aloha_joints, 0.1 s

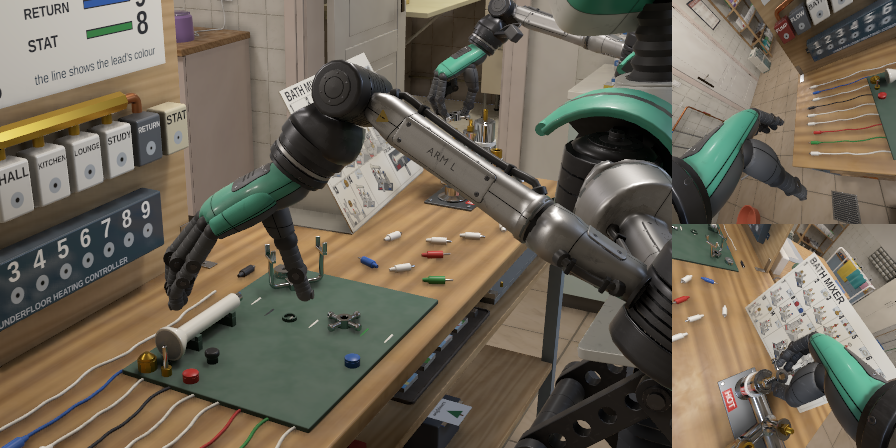R joints 92 75 -75 60 114 -78 -56, 512 -541 190, -1 0 -100, 78 63 -1, 23, tips 16 27 124, 23 65 125, 6 65 125, -10 43 56, -22 42 51. L joints 101 121 -68 129 83 -82 36, 312 494 273, 1 0 -100, -88 -47 -1, 96, tips 15 12 123, 21 -106 124, 4 -106 125, -13 -107 122, -28 -104 102. Torso joints 269. Base. Camera -152 1139 648, 46 -81 -36, -87 -49 0
[1.762, 2.118, -1.187, 2.260, 1.446, -1.427, 0.633, 1.00, 0.015, 0.012, 0.123, 0.021, -0.106, 0.124, 0.004, -0.106, 0.125, -0.013, -0.107, 0.122, -0.028, -0.104, 0.102, 1.602, 1.317, -1.316, 1.039, 1.985, -1.364, -0.981, 0.24, 0.016, 0.027, 0.124, 0.023, 0.065, 0.125, 0.006, 0.065, 0.125, -0.010, 0.043, 0.056, -0.022, 0.042, 0.051, 0.269, 0.000, 0.000, 0.000]

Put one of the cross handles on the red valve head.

[1.761, 2.117, -1.187, 2.260, 1.446, -1.427, 0.633, 1.00, 0.015, 0.012, 0.123, 0.021, -0.106, 0.124, 0.004, -0.106, 0.125, -0.013, -0.107, 0.122, -0.028, -0.104, 0.102, 1.592, 1.311, -1.315, 1.028, 1.996, -1.371, -1.014, 0.08, 0.017, 0.037, 0.122, 0.023, 0.060, 0.124, 0.006, 0.060, 0.123, -0.010, 0.043, 0.056, -0.021, 0.041, 0.051, 0.269, 0.000, 0.000, 0.000]
